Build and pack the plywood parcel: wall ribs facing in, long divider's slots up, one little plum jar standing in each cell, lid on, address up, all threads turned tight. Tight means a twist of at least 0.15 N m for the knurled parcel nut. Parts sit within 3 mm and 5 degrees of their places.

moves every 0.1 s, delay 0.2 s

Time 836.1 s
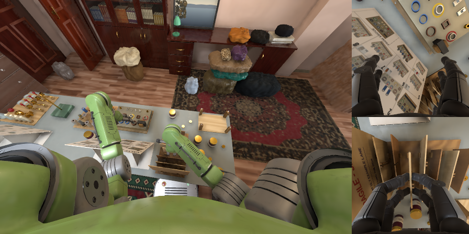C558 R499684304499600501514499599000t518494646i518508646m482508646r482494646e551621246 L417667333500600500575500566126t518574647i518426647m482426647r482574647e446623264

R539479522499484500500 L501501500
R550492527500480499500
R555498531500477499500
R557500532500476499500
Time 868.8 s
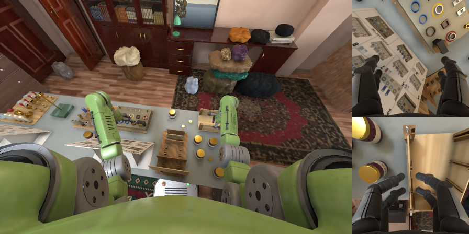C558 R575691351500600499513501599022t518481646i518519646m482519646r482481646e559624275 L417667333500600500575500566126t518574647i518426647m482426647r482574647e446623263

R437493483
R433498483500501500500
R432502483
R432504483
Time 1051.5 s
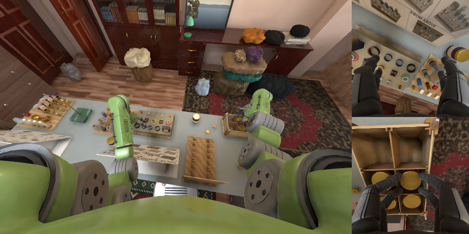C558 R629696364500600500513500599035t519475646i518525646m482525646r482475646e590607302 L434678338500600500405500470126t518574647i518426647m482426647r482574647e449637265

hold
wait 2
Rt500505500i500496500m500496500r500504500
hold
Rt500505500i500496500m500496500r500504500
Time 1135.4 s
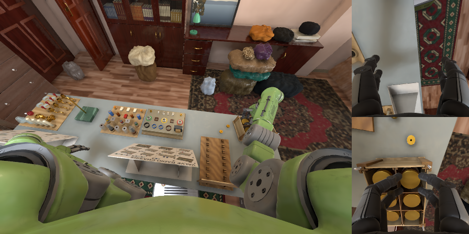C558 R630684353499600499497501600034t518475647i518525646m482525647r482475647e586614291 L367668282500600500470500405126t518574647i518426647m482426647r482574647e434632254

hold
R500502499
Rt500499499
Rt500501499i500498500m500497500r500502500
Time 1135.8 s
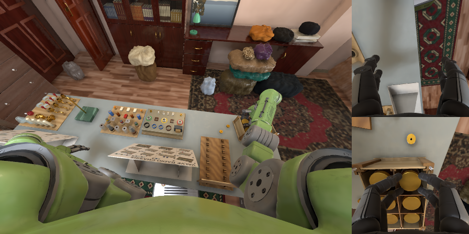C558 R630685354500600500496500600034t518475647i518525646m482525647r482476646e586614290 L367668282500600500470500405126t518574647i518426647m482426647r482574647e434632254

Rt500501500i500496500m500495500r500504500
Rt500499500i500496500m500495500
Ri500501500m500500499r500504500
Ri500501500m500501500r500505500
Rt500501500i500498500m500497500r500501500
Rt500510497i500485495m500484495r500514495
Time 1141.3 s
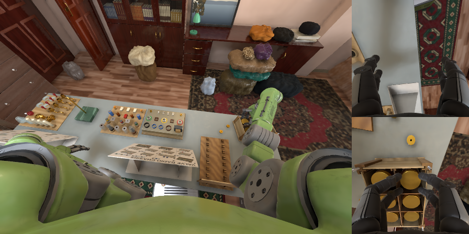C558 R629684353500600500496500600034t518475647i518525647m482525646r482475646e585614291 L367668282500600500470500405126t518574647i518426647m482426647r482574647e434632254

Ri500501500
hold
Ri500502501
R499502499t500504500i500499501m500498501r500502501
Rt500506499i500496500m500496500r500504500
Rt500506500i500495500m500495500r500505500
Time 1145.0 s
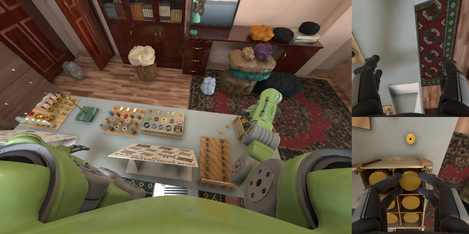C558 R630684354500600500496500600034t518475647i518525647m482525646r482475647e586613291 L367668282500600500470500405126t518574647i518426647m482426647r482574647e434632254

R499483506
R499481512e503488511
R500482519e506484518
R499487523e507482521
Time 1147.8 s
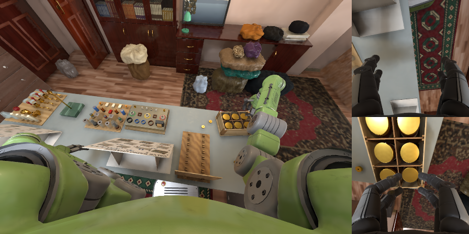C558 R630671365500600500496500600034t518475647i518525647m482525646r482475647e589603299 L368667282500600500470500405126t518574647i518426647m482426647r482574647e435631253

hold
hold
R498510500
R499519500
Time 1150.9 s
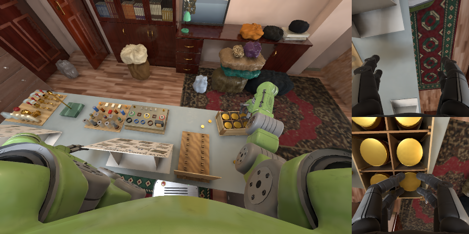C558 R629683365500600500496500600023t519482646i518520647m482522646r482477647e589606301 L367667282500600500470499405126t518574647i518426647m482426647r482574647e434631253

hold
hold
hold
hold
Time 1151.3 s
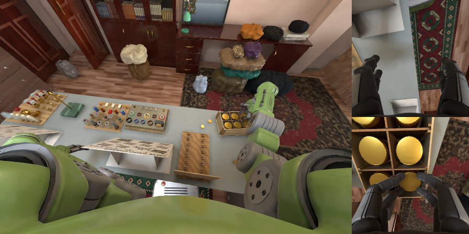C558 R629683365500600500496500600023t519482646i518520647m482522646r482477647e589606301 L367667282500600500470500405126t518574647i518426647m482426647r482574647e434631253

R500499500
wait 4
Rt499509496i500482493m500482493r500520492
Rt499500500i500495498m500494498r500508498
Rt499494501i500504500m500502500r500499500
Rt499493501i500505500m500504500r500498500
Rt499493501i500506501r500497500
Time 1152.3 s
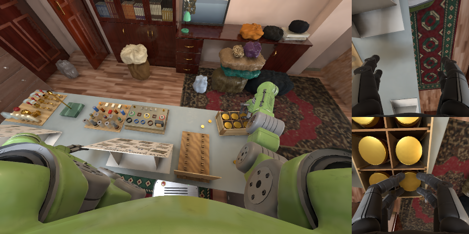C558 R629683365500600500496500600023t519481646i518520646m482521646r482477647e589606301 L367667282500600500470500405126t518574647i518426647m482426647r482574647e434631253

Rt500497500i500503500
Ri500501500r500499500
Rt500501500 L499501497500499500500
R499499499i500501500 L495501486500496500500
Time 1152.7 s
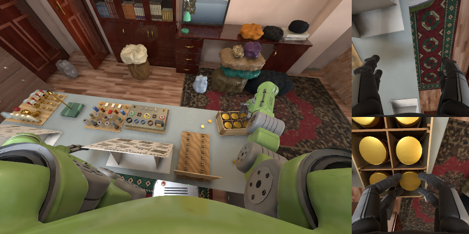C558 R629683365500600500496500600034t518474647i518525647m482525646r482475647e589606301 L367667282500600500470500405126t518574647i518426647m482426647r482574647e434631254

R499496499e499500500 L490501473500492500500e499492494
R500490499 L486501465501489500500
R500484499 L486502463501488500500
R500478498 L489502471500491500500
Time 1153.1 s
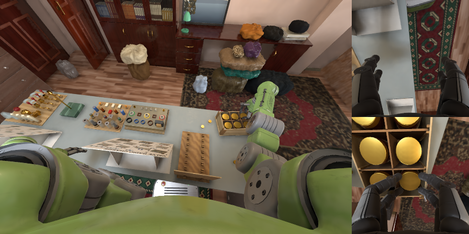C558 R629682365500600500496500600034t518475647i518525646m482525646r482475647e589607300 L364667275500600500477500403126t518574647i518426647m482426647r482574647e433630251

R499475499 L494501483499495500500
R500479499 L497501493499498500500
R500488499
R500494500
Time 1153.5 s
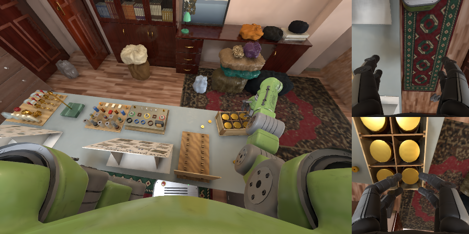C558 R629673366500600500496500600034t518475647i518525646m482525646r482475647e588605300 L361668265500600500488500401126t518574647i518426647m482426647r482574647e432630250

hold
R500500499
hold
hold
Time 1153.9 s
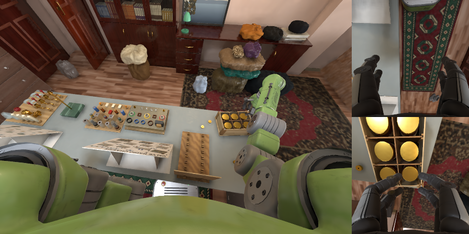C558 R629671365500600500496500600034t518475647i518525646m482525646r482475647e588604300 L361668265500600500488500401126t518574647i518426647m482426647r482574647e432630250

hold
B498499500
B491495500
B481489500
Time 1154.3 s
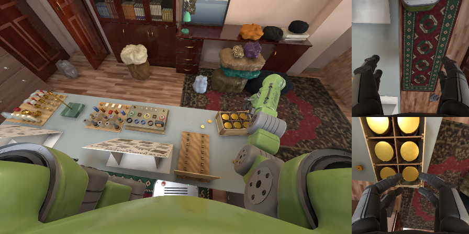C558 R629671365500600500496500600034t518475647i518525646m482525646r482475647e588604300 L361668265500600500488500401126t518574647i518426647m482426647r482574647e432630250

B470482500
B461477500
B453473500
B447470500
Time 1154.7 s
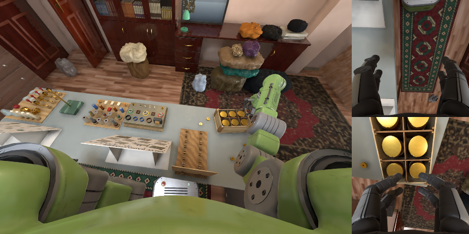C559 R630671364500600500496500600034t518475647i518525646m482525646r482475647e590604297 L361668264500600499488499401126t518574647i518426647m482426647r482574647e434630247

B442467500
B440465500
B441465500
B442466500
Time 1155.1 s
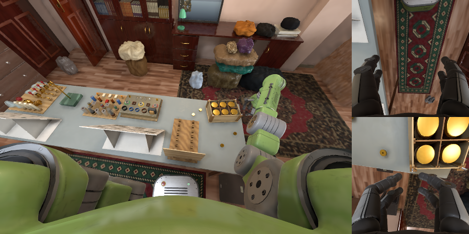C558 R629671365500600500496500600034t518475647i518525646m482525646r482475647e588604300 L361668265500600500488500401126t518574647i518426647m482426647r482574647e432630250

B444468500
B449470500
B455474500
B464479500
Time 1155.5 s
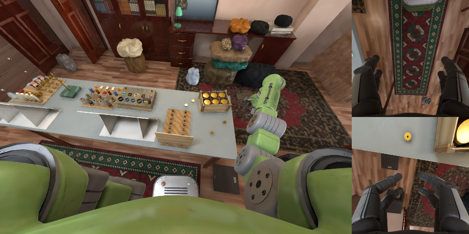C558 R629671366500600500496500600034t518475647i518525646m482525646r482475647e588604301 L360668266500600500488500401126t518574647i518426647m482426647r482574647e432630250

B473484500
B483490500
hold
hold
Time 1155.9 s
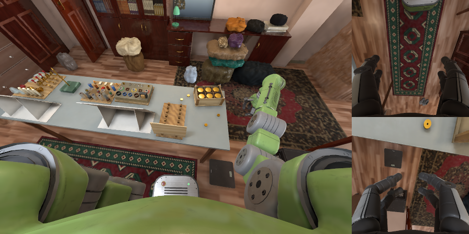C558 R629671366500600500496500600034t518475647i518525646m482525646r482475647e587604302 L360667266500600500488500401126t518574647i518426647m482426647r482574647e431630252

hold
hold
hold
hold
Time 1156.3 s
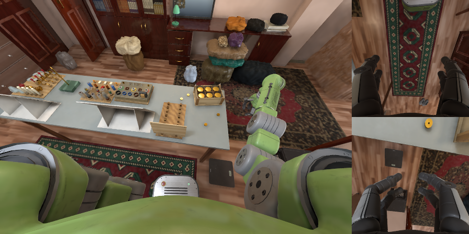C559 R629671365500600500496500600034t518475647i518525646m482525646r482475647e589604299 L361668265500600500488500401126t518574647i518426647m482426647r482574647e433630249

hold
hold
hold
hold
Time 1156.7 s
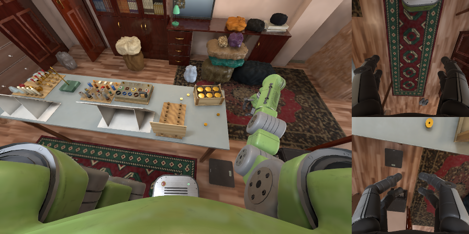C558 R629671365500600500496500600034t518475647i518525646m482525646r482475647e588604300 L361668265500600500488500401126t518574647i518426647m482426647r482574647e432630250

R497500499r500501500
R484498495t500505500i500495500m500496500r500506500
R467496491500501500500
R450494488500502500500i500495500m500495500
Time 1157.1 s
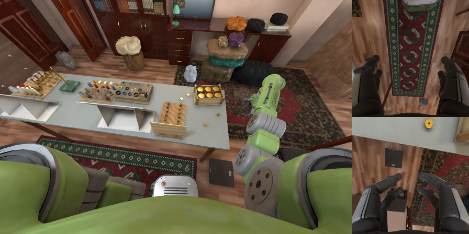C558 R627670365500600500497500600032t518476647i518525646m482525646r482476647e586605298 L361668265500600500488500401126t518574647i518426647m482426647r482574647e432630249

R439492486500503500500i500498500m500498500r500503499
R434492485t500505498i500493498m500493498r500509497
R434492485499502501500t500501500i500499500m500499500r500502500
R434492485499503501500m500499501r500498501
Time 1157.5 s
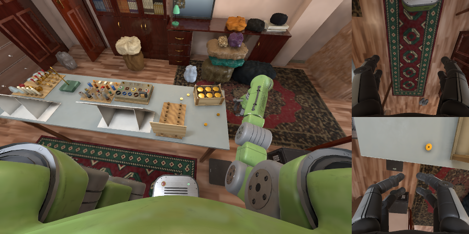C558 R604667360501600501500499600022t518481646i518519646m482520646r482483646e573610289 L361668265500600500488500401126t518574647i518426647m482426647r482574647e432630250

R435492485499503501500
R435491485499502501500e474499481
R435491485499502501500r500499500
R435491485499503501500
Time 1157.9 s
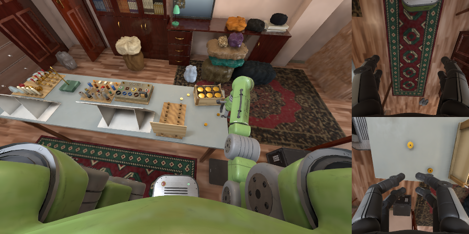C558 R581664355501600501503499600022t518481646i518519646m482519647r482482647e563611281 L361668265500600500488500401126t518574647i518426647m482426647r482574647e432630250

R434490486499503502500e481498488
R435490486499502502500e482503492 Le499499500
R435491485499502501500
R436492485499503501500
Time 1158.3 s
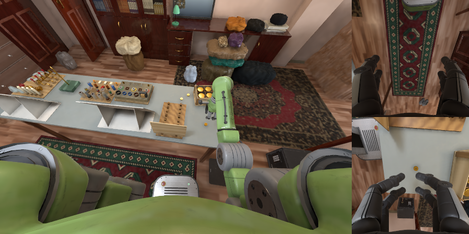C558 R550658349501600501507499600022t518481646i518519646m482519647r482481647e552611273 L361667265500600500488500401126t518574647i518426647m482426647r482574647e432629250

R435493485499503501500
R435496485499502501500
R434498485500502501500
R435501485500503501500
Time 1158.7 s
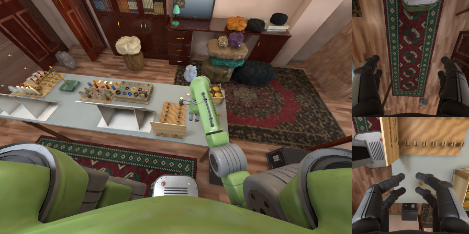C558 R527655344501600500510500600022t518481646i518519646m482519647r482481647e547608271 L361667265500600500488500401126t518574647i518426647m482426647r482574647e432629250

R436501486
R445504488500502501500
R457506490
R475507493
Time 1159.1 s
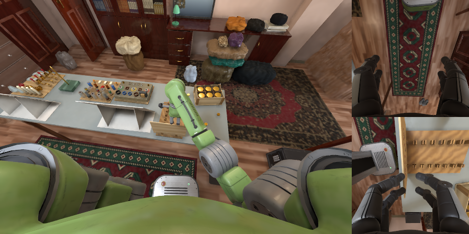C558 R501655339501600500513500599022t518481646i518519646m482519647r482481647e539605272 L361667265500600500488500401126t518574647i518426647m482426647r482574647e433629250

R490506496
R498504498500501501500
hold
hold
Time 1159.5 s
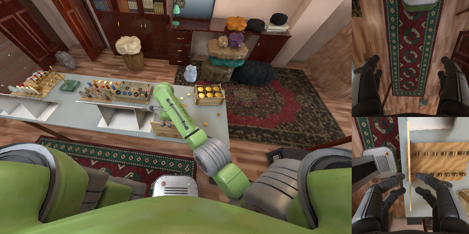C558 R491657337501600500514500599022t518481646i518519646m482519647r482481647e534605273 L361667265500600500488500401126t518574647i518426647m482426647r482574647e433629250

hold
hold
hold
R502501499
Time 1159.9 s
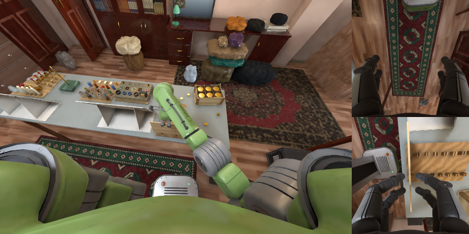C558 R491657337500600500515500599022t518481646i518519646m482519647r482481647e534605273 L361667265500600500488500401126t518574647i518426647m482426647r482574647e433629250

hold
R502501499
hold
hold
R501508498t500503500i500498500m500496500r500503500
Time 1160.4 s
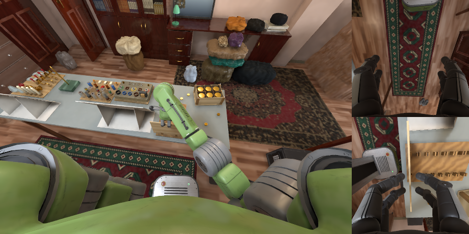C558 R491657337500600500515500599022t518481646i518519646m482519647r482481647e534605273 L361667265500600500488500401126t518574647i518426647m482426647r482574647e433629250

R502515498t500505500i500496500m500494500r500505500e501513500 Le499497500
R502517498i500496500m500494500r500505500
R502513499500499501500t500505500i500495500m500494500r500505500
R501508499t500505500i500495500m500494500r500505500
R501504499t500505500i500495500m500494499r500505500
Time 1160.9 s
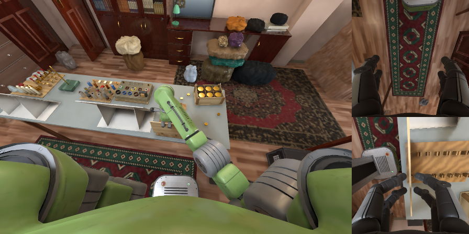C558 R492661336500600500515500599014t518486646i518516646m482513647r482485647e534609272 L361666265500600500488500401126t518574647i518426647m482426647r482574647e433628250

Rt500505500i500495500m500494499r500506500
Rt500505500i500495500m500495500r500506500
Rt500499500i500495500m500499500r500503500
Rt500502499i500499500m500497499r500503499
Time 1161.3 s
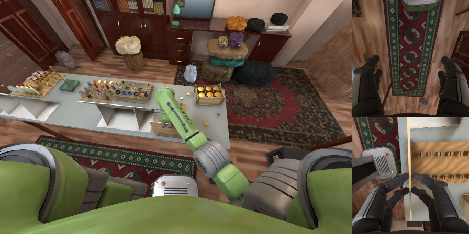C558 R492663336500600500514500599004t518491647i518511646m482508647r482490647e534609272 L361666265500600500488500401126t518574647i518426647m482426647r482574647e433628250

Rt500511495i500487494m500484492r500515493
R501500499t500520490i500476486m500473484r500527484 L503500500500501500500
R501495499t500524486i500468479m500465477r500534478 L515500507501505499500
R501488499 L530499515503510499500
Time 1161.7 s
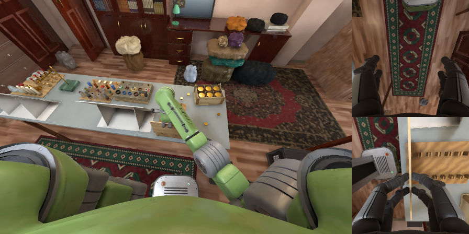C558 R492663336500600500514500599000t518493646i518508646m482507647r482493647e534609272 L361666266500600500488500401126t518574647i518426647m482426647r482574647e433628250

R502480499t500522487r500532479e499493502 L544499523505515498500
R505474500501500500500e499494502 L552498529506518498500
R513473502505500500500e504500497 L553498535506520497500
R521478504509499500500 L550499541506521497500
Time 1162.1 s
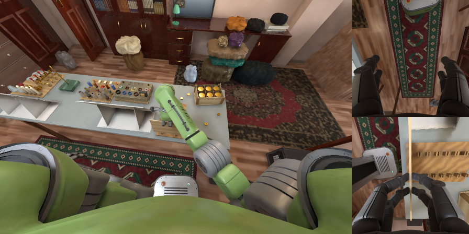C558 R492656336500600501514499599000t518494646i518508646m482507647r482493646e534608272 L377666275502600505469505405126t518574647i518426647m482426647r482574647e445629248

R532487507513499500500 L545499545507521497500
R539492510516499500500 L544499548507520498500
R544496511518498500500 L545498547507519499500
R545497512518498500500 L549498545507518499500
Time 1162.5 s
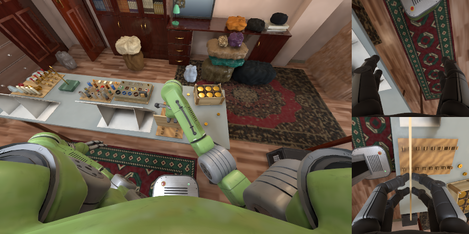C558 R502649339499599515513486598000t518494646i518508646m482507647r482493646e538610268 L394665290507599511446513417126t518574647i518426647m482426647r482574647e452629247

R501500499500500500500 L501501499500500500500
hold
hold
hold
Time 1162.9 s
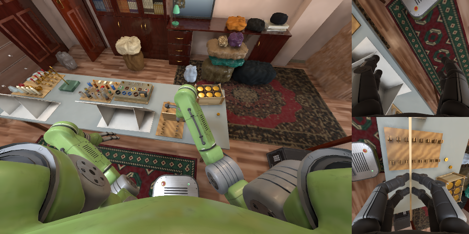C558 R508648342498597524512476596000t518494646i518508646m482507647r482493646e542614263 L400664298508599513438515423126t518574647i518426647m482426647r482574647e452630246

hold
R503500499 L503501501501501501500
R508500500503500500500e500498501 L508505512505507505500e505506496
R512500502505500500500 L513510525509514510500
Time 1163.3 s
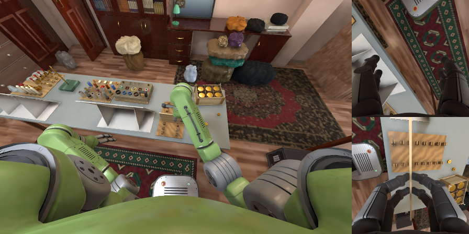C558 R508648341499597524512476596000t518494646i518508646m482507647r482493646e543614262 L401664298508599513438515423126t518574647i518426647m482426647r482574647e454630246

R516500503507499500500 L519516538513521514500
R521499504509499500500 L524518545516525516500
R530499509513499500500 L532517543515525514500
R538497513517498500500 L539514534512524511500
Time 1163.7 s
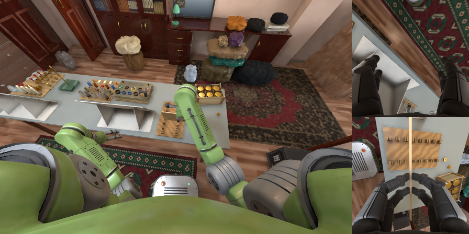C558 R514647343499595533511468594000t518494646i518508646m482507647r482493646e546616258 L407669313496596528418513445126t518574647i518426647m482426647r482574647e457638242

R543497516519498499500 L548511521506522507500
R543497517520498499500 L556509510501520503500
R541498520521499499500 L560508504497519500500
R539499523521499499500 L561507502496519499500
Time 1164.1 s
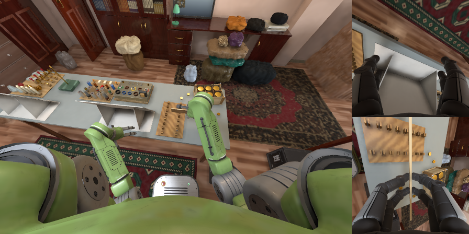C558 R528645350498586552509449585000t518494646i518508646m482507647r482493646e550622251 L422673323495593537405507471126t518574647i518426647m482426647r482574647e460640236

R537500525520499499500 L561507502495519499500
R536501527521499498500 L562507502495519499500
R534503529521499498500 L561506503495518499500
R533506531521499499500 L559503505497517499500
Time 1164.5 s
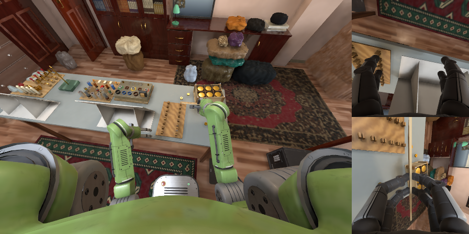C558 R546644362497565576506425565000t518494646i518508646m482507647r482493646e553630242 L450676324505595530400506499126t518574647i518426647m482426647r482574647e455640232

R531509532520499499500 L555499510500514499500
R529512533520499499500 L551494515503512498500
R527516533520499499500 L547490519505510498500
R526519534519500499500 L545488522506509498500
